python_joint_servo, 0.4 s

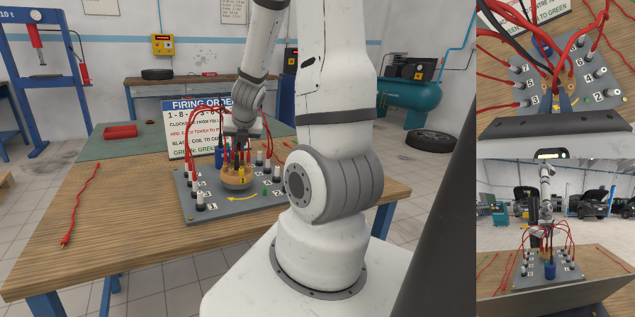R joints 31 10 142 49 -7 -31, 421 -245 192, 42 -36 -83, -75 -65 -9, 13. Torso joints 527. Base. Camera -31 344 475, 56 -72 -40, -79 -61 0
arm.servo_j([0.546, 0.169, 2.474, 0.863, -0.125, -0.547])
arm.gripper.move(0.013)
torso.move(0.527)
base.move(0.000, 0.000, 0.000)

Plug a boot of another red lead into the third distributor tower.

arm.servo_j([0.343, 0.345, 2.446, 0.903, -0.472, -0.404])
arm.gripper.move(0.000)
base.move(0.000, 0.000, -0.001)
